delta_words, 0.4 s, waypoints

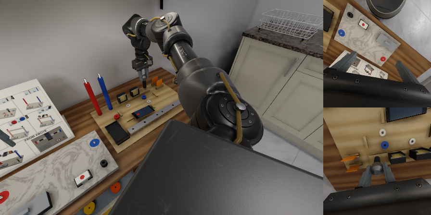R -104 491 733, -1 100 0, -72 -1 -69, 30. L -419 330 147, 0 100 0, -47 0 -88, 110. Base. Head -62 45. Camera 614, 0 71 70, 100 0 0

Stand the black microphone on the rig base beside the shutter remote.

R left 29 up 24 near 154 tipaway 1 ccw 23 tipleft 3 close 5 L right 1 up 1 tipaway 0 B500500500
